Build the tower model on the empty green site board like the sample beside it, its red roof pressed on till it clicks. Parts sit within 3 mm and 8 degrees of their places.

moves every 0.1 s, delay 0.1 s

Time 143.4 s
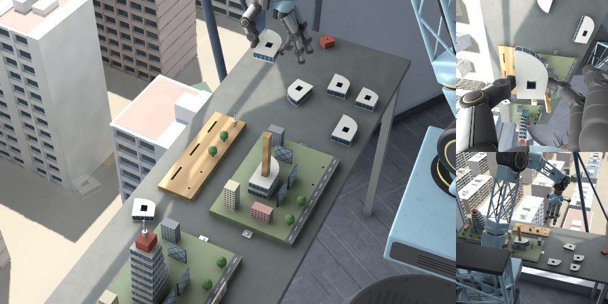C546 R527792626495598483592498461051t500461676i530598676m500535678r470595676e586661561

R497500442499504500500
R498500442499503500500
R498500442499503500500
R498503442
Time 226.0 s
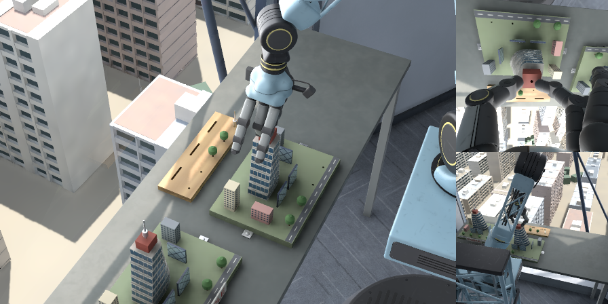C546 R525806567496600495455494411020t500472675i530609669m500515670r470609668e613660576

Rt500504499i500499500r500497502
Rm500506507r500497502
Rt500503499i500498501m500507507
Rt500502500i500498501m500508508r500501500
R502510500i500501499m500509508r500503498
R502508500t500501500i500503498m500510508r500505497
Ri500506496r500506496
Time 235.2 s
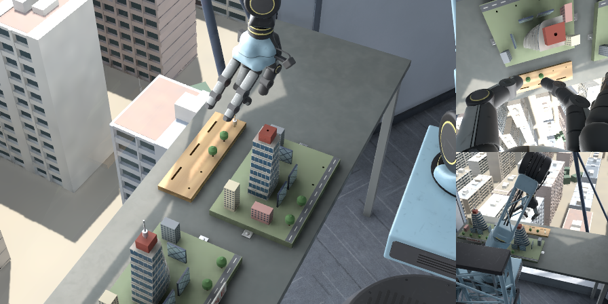C546 R516801592495600495427493432030t500472676i530625657m500526678r470625657e613662581

R483558549500520501500t500501500i500499500r500499500e467535537
R484558548501520501500t500502500i500499501m500498500r500498501e468536534
R485556547501519501500t500501500r500499501e469536530
R486551543502518501500i500501499r500501499e472533525
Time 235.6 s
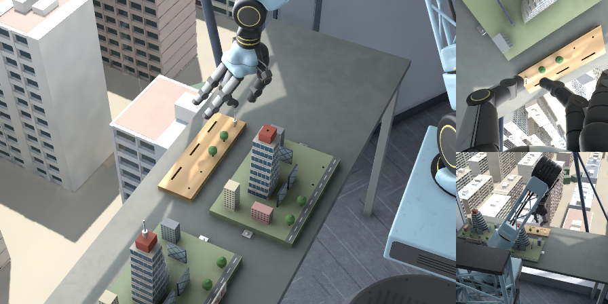C546 R509824612494600496411492455027t500473676i530621660m500523678r470620662e601677597

R490536531502513501500i500503497r500505495e480524517
R494521517502507501500t500501500m500501500r500504496e488514508
R497508506501503501500e495504502
R499503502501501501500e498500499
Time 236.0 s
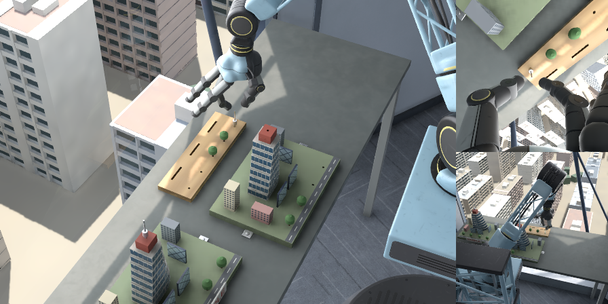C546 R506837623493600497405492470026t500474676i530624657m500523678r470623658e592688606

hold
hold
R499500499
R498501499500499501500
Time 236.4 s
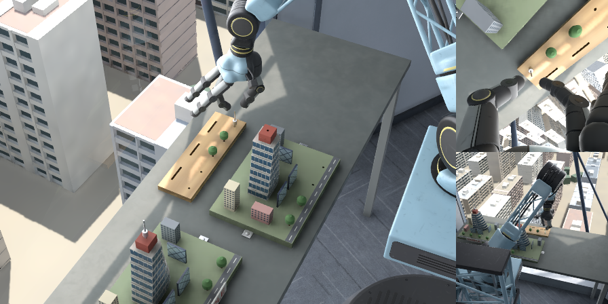C546 R506837623492600498405492470026t500474675i530625657m500524678r470624657e592688606

R498505500
R500510500
R500516500
R500519499
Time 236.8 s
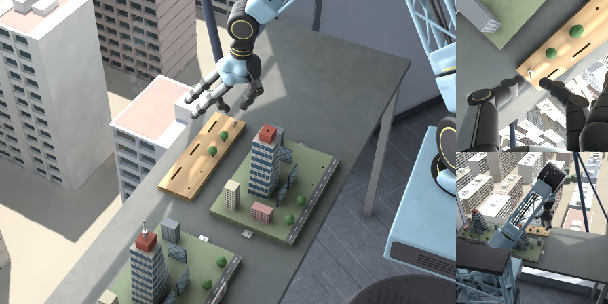C546 R505840623491600498405491469026t500474675i530625657m500524678r470624657e591689606

R500521500
R500521500
R500521500
R501519500t500501500m500499500
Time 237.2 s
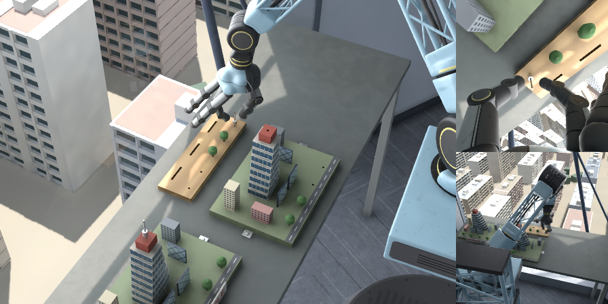C546 R505849623491600498405491469026t500474675i530625657m500524678r470624657e587693609

R500513500t500504500m500496500
R500507499
Rt500504500m500496500
R501501500t500504500m500496500
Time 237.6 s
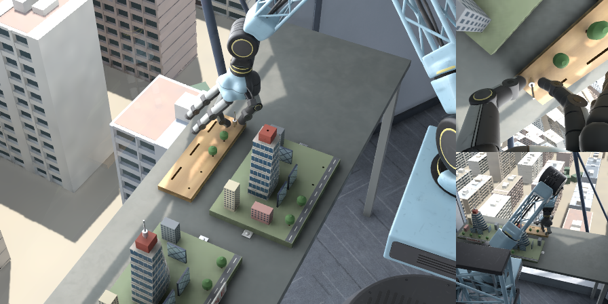C546 R505853623491600498405491470020t500477675i530625657m500520678r470624657e585697610

Rt500504500m500496500
R500500500t500504500m500496500
Rt500504500m500496500
Rt500504500m500496500
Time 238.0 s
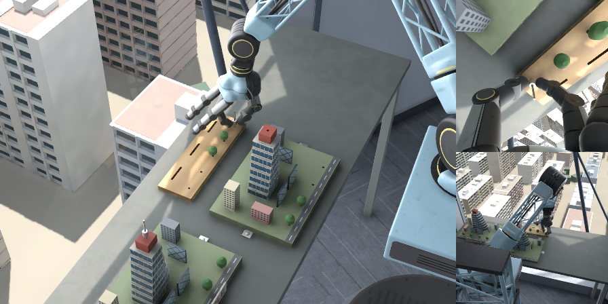C546 R505854623491600498405491469011t500482675i530625657m500516678r470624657e584697610

Rt500499500m500501500
Rt500502499i500498502m500496498r500498502
Ri500493506m500494498r500494505
Rt500503499i500493506r500493506
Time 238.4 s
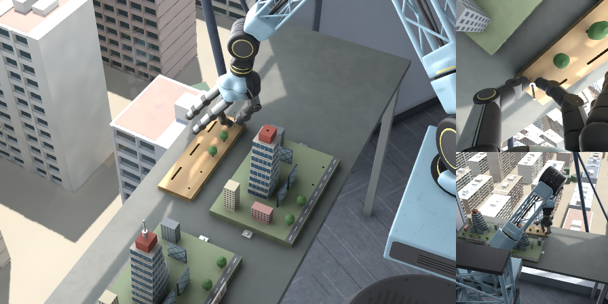C546 R505854623491600498405491469009t500483675i530623659m500515677r470622659e584697610

Ri500492506r500492506
Rt500504499i500492506r500492506
Ri500492506r500492506
R500499500i500492505r500492505
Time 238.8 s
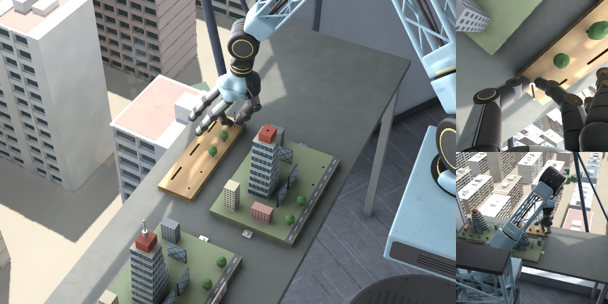C546 R505854623491600498405491469008t500483675i530614666m500514678r470614665e584697610

R500495500r500493504
R500489500
R500474499i500498501
R501460496
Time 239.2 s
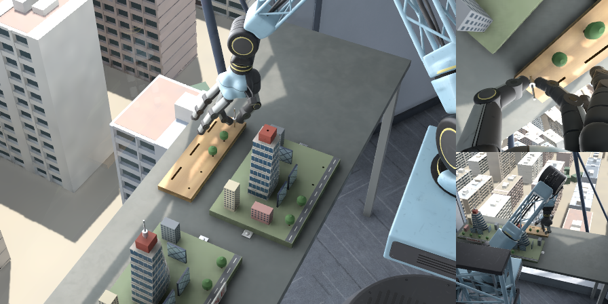C546 R505851623491600498405491469008t500483676i530607670m500514678r470606670e585695609

R505448486e522467481
R510446474e525462474
R513445461e525458466
R516445452e526457459
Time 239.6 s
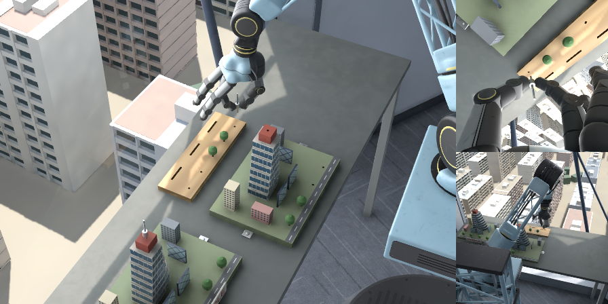C546 R508830616491600498405491469008t500483676i530606670m500514678r470606670e593683602

R517444448499500499500
R518445448
R518447448
R518450448
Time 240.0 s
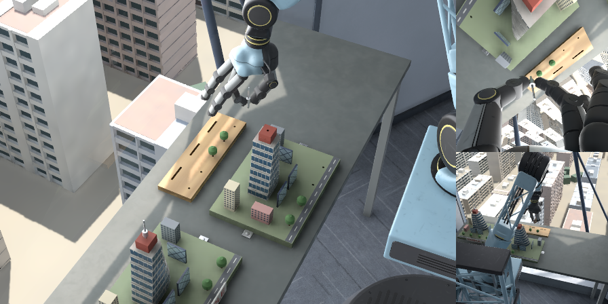C546 R515808595491600499405491469008t500483676i530606670m500514678r470606670e605665583

R518462448
R517476449
R515494455
R512507464
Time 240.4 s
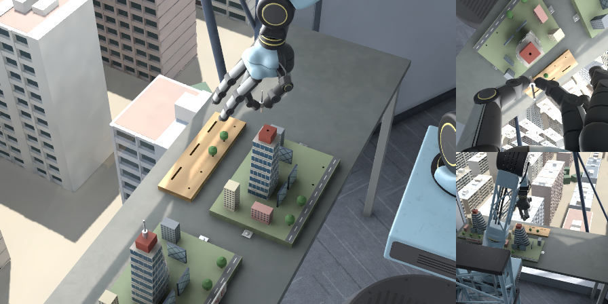C546 R522794575491600499405491469008t500483676i530606670m500514678r470606670e614652560

R507513478
R503511491
R500506498
R500503500
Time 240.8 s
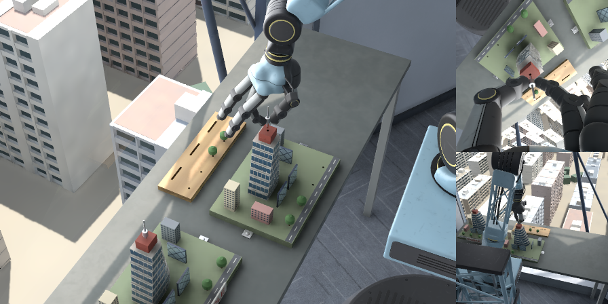C546 R525799567492600498405491469008t500483676i530606670m500514678r470606670e614651555

hold
hold
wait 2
R501501500500501500500
R501502500
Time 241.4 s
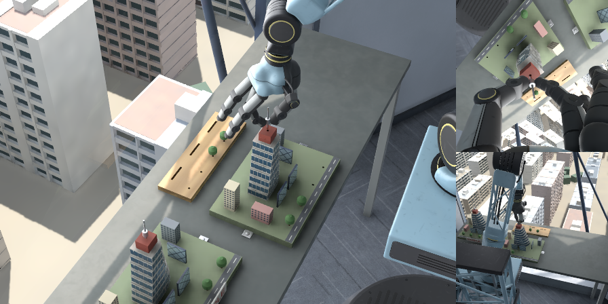C546 R525799567492600498405491469008t500483676i530606670m500514678r470606670e614651556

R501504499
R500505500500500501500
R500505500
R501503500
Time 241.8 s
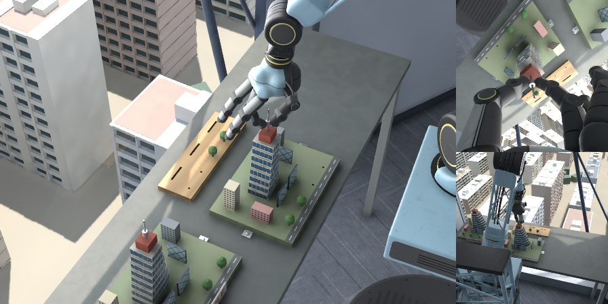C546 R525801567491600498405491470008t500483676i530606670m500514678r470606670e613651556

hold
R500500500
hold
hold
R500502500e500502505
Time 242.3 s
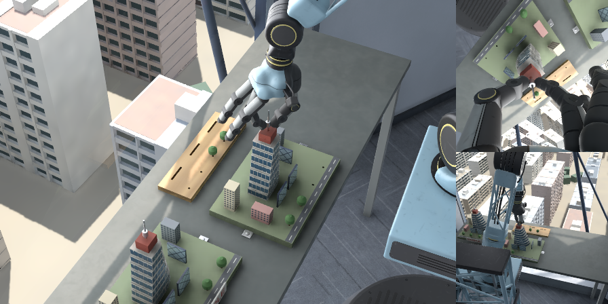C546 R525801567491600498405490470008t500483676i530606670m500514678r470606670e613652557

R500505500
R500506500
R500505500t500502499m500496499
R500503500t500501500m500499500
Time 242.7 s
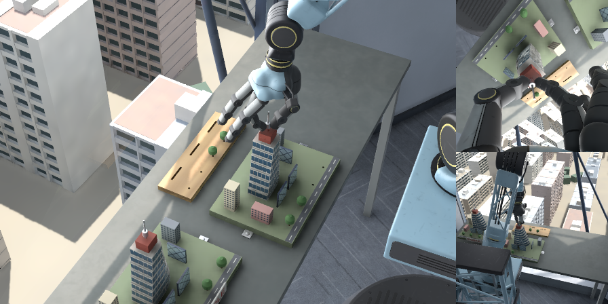C546 R525803567491600498405491470008t500483676i530606670m500514678r470606670e613652559

Rt500499500m500501500
hold
Rt500498500
Rt500497500m500500499
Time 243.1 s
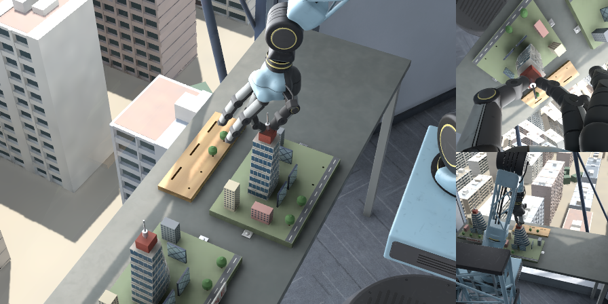C546 R525803567491600498405491470010t500483675i530606670m500516678r470606670e612653559

Rt500495501m500503500
Rt500491501i500506496m500506500r500506496
Rt500490502i500512492m500506500r500512493
Rt500489502i500513491m500503500r500514490
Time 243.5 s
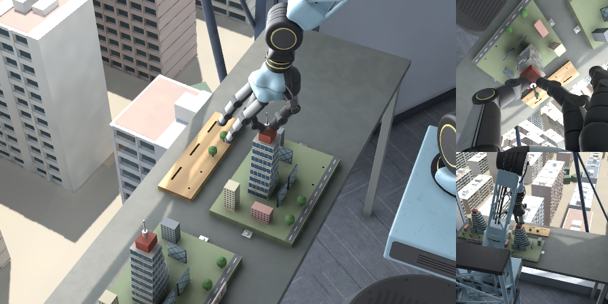C546 R525803567491600498405491470014t500482675i530607670m500519678r470607670e612653559

Rt500490502i500511492r500511492
Rt500491502i500508494r500505495
R501502500t500491502i500505496
Rr500505496
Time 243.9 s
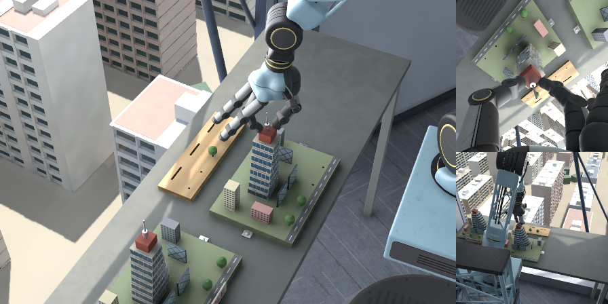C546 R525803567491600498405491470023t500476675i530622659m500522678r470620661e612653559

Rt500498501
R500499500t500504500i500502498r500505496
R500495500t500505500r500505496
R499488500t500505499r500503497
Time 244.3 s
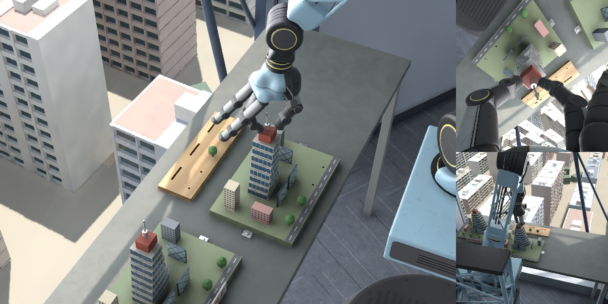C546 R525804567491600498405491470028t500471677i530622660m500522678r470622659e612653559

R499472500r500501499
R500459500r500502498
R498459502
R494471505499499499500
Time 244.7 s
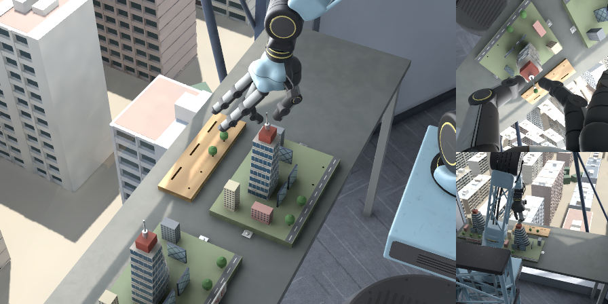C546 R525794567491600498405490470023t500475676i530622659m500522678r470623659e617649551

R487494511497497498500
R483513515497496498500
R480524517497496498500
R479526517497496498500t500498500m500502500
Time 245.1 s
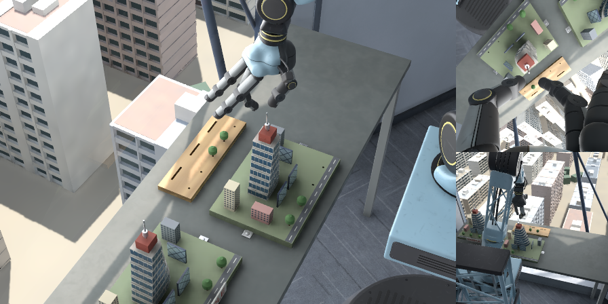C546 R521789571492600495406491467023t500476676i530622659m500522678r470623659e616651555

R478528518497495499500t500494500m500506500e475527554
R476532521496494499500t500493500m500507500e473531553
R474533522496494498500e470534549
R472534521496494498500e468537544
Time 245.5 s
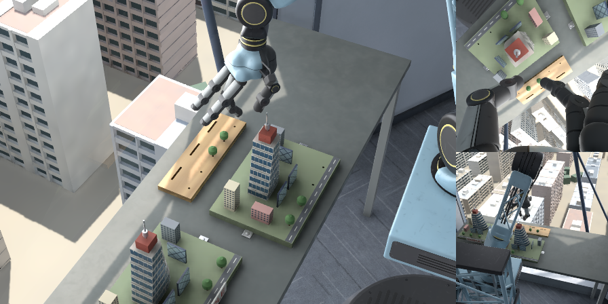C546 R512800578496599490408492461032t500471676i530622659m500527678r470623659e606661577

R471536522497494498500e467540542
R471538525497494498500e462539533
R470541525497494498500e459539526
R471545522497494498500e458540521
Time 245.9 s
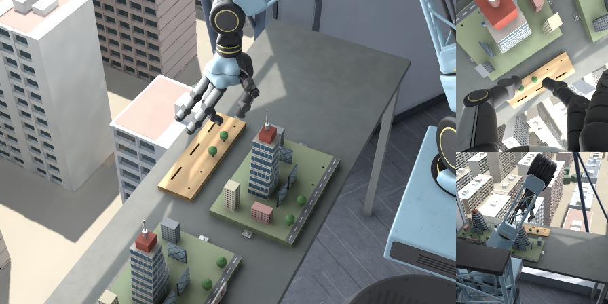C546 R500815587501599484412493454037t500469676i530622659m500529678r470623659e592678595

R477549519497495498500e459538514
R486550512
R494544504500499500500
R499530500
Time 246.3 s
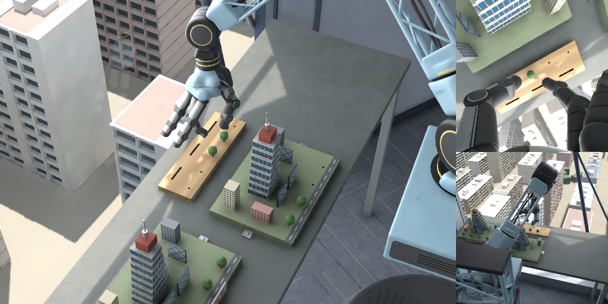C546 R490834595506598479415494448037t500469676i530622659m500529678r470623659e575694602

R500516500
hold
R501501500
hold
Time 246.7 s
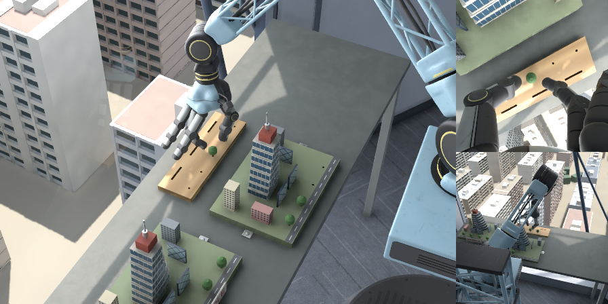C546 R490843595506598479415494448037t500469676i530622659m500529678r470623659e572699604

hold
hold
R499500499500499500500
hold
R499503499
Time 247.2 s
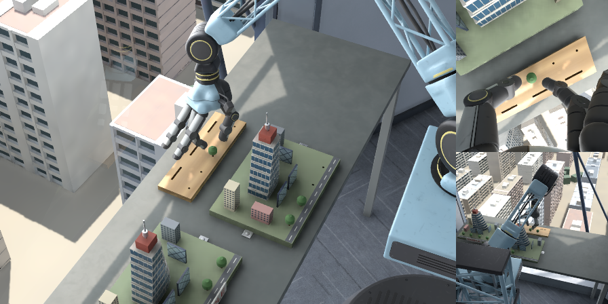C546 R490843595505598480415494448037t500469676i530622659m500529678r470623659e572698603

R499507499
R500512500
R500516500
R500516500
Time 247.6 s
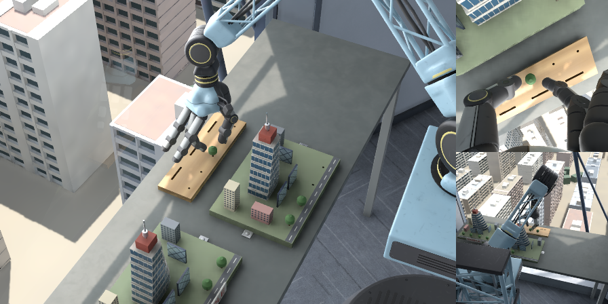C546 R490847595506598480415494447037t500469676i530622659m500529678r470623659e570701604

R500515500t500502500m500498500r500502498
R501510500t500505500m500495500
R501506500t500508500m500491500
Rt500510500m500489500r500502498
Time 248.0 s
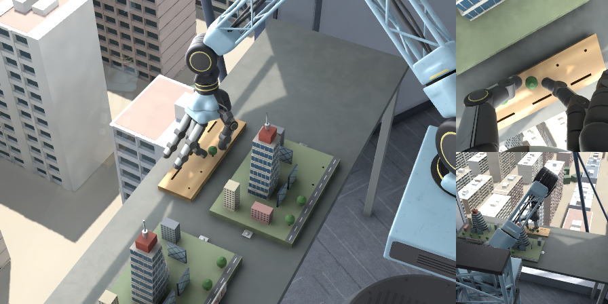C546 R490852595506598479415494447034t500470676i530622659m500527678r470623659e568704605

Rt500505500m500497500
Rt500504499i500501499m500495498r500501499
Ri500497502m500494498r500497502
R499499500t500504499i500495504m500493498r500495504
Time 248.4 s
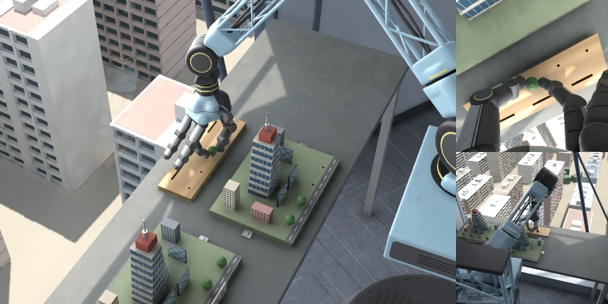C546 R490852595506598480415494447021t500477676i530622660m500521678r470622660e568704605

R500495500i500496503r500496503
R500488500i500499501r500499501
R500473500
R500459500i500501499r500501499
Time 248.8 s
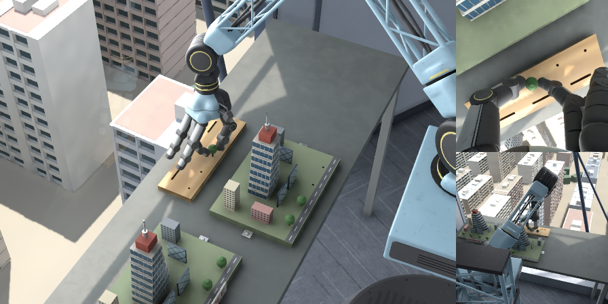C546 R490850595506598480415494447019t500477676i530613667m500520678r470613667e569702605

R500449500
R500445500e522472490
R503444498499498500500i500498501r500498501
R509444496499494500500i500497502r500497502
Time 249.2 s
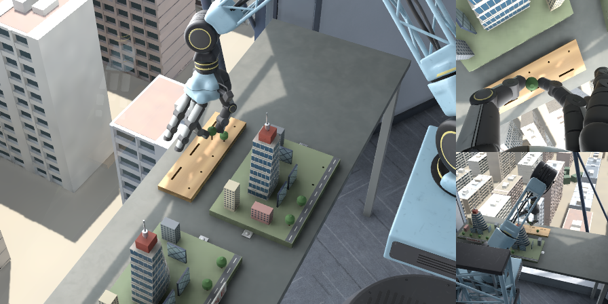C546 R490831595505598480415494447019t500477676i530613666m500520678r470613666e576691600

R522444491499487500500i500496503r500496502
R535444485500479499500i500496503r500496502
R546444481500474499500i500497501r500496502
R550445479499471499500i500500499r500496502
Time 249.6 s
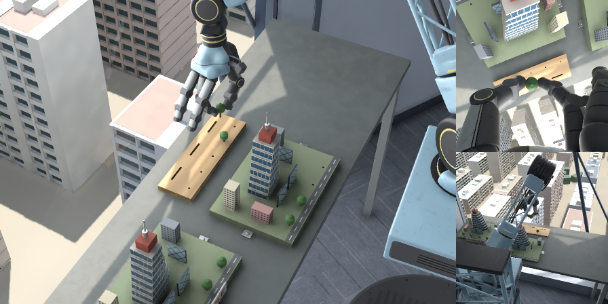C546 R498808591508598481425493434019t500477676i530610669m500520678r470609669e589678593

R552451478499470499500i500499500
R552462478499470498500i500498501e542470469
R552484478500471498500e535478474
R552507479499471498500
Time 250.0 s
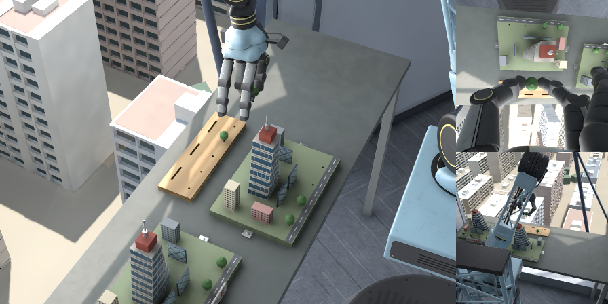C546 R519789583515598487458494409019t500477676i530608669m500520678r470605671e607662580

R552530479499470499500
R552545478499470499500
R551554478500471499500
R546556480500474499500
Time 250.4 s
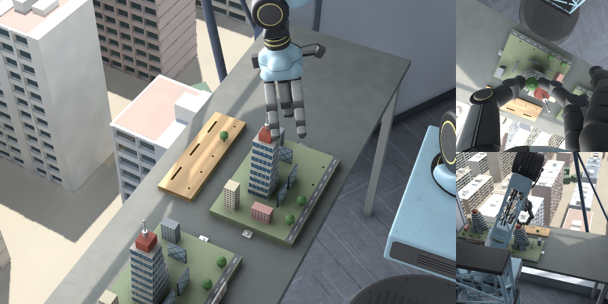C546 R540798574520598494499494400019t500477676i530606670m500520678r470605671e616658574

R535555484500480500500
R522555490500488500500e476521531
R510555496500494500500e466529536
R503556499
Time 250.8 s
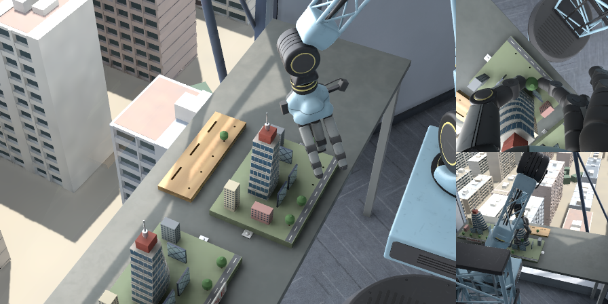C546 R555821568521598501527495404019t500477676i530606670m500520678r470605671e610663582

R500553500500500500500
R500547499
R500533500
R500518500
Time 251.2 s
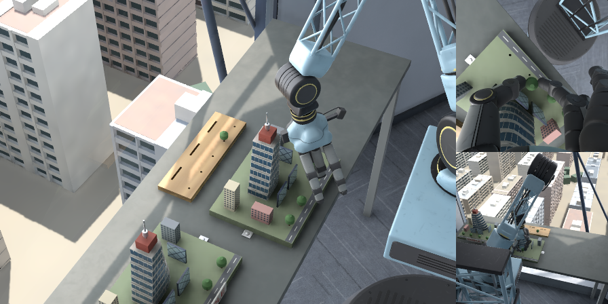C546 R556843568522598500529494405019t500477676i530606670m500520678r470605671e594677594

R500506500
R500502500
hold
hold
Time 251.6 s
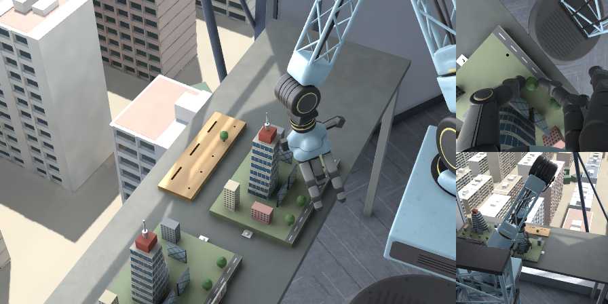C546 R556848568521598500529494404019t500477676i530606670m500520678r470605671e589680596

R500500501501500500500
R501501501502500501500
R500503500502500501500
R500505499
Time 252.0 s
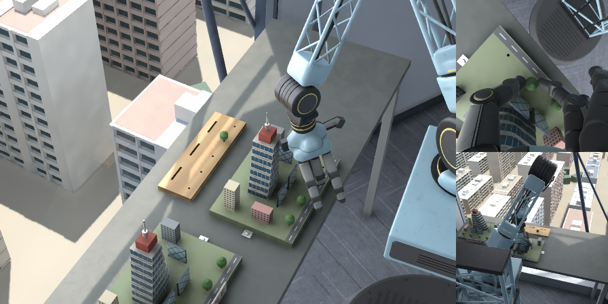C546 R556848568521598502529495404019t500477676i530606670m500520678r470605671e589679595

R500505500
R500504500
hold
R500501500
